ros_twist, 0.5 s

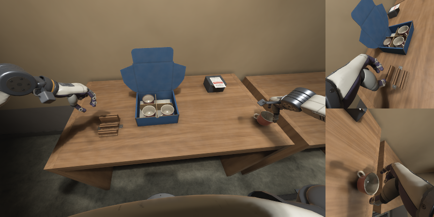R 463 -639 872, -14 -34 -93, 92 -38 0, 58, tips 15 -3 124, 15 97 125, 6 44 74, -10 40 66, -22 39 60. L 500 280 992, 0 0 -100, -76 64 0, 26, tips 15 -26 125, 24 -67 125, 6 -67 126, -10 -40 66, -22 -39 60. Base. Camera 127 -8 1377, 65 -7 -76, -10 -99 0

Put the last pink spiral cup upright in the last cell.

right_twist: {linear: {x: 0.003, y: 0.000, z: -0.067}, angular: {x: 0.00, y: 0.00, z: -0.03}}
right_gripper: {position: 0.065}
right_thumb: {thumb_x: 0.000, thumb_y: -0.005, thumb_z: 0.000}
right_index: {index_x: 0.000, index_y: 0.005, index_z: 0.000}
right_middle: {middle_x: 0.000, middle_y: 0.000, middle_z: 0.000}
right_ring: {ring_x: 0.000, ring_y: 0.000, ring_z: 0.000}
right_little: {little_x: 0.000, little_y: 0.000, little_z: 0.000}
left_twist: {linear: {x: 0.000, y: 0.000, z: 0.000}, angular: {x: 0.00, y: 0.00, z: 0.00}}
left_gripper: {position: 0.026}
left_thumb: {thumb_x: 0.000, thumb_y: 0.000, thumb_z: 0.000}
left_index: {index_x: 0.000, index_y: 0.000, index_z: 0.000}
left_middle: {middle_x: 0.000, middle_y: 0.000, middle_z: 0.000}
left_ring: {ring_x: 0.000, ring_y: 0.000, ring_z: 0.000}
left_little: {little_x: 0.000, little_y: 0.000, little_z: 0.000}
cmd_vel: {linear: {x: 0.000, y: 0.000}, angular: {z: 0.000}}
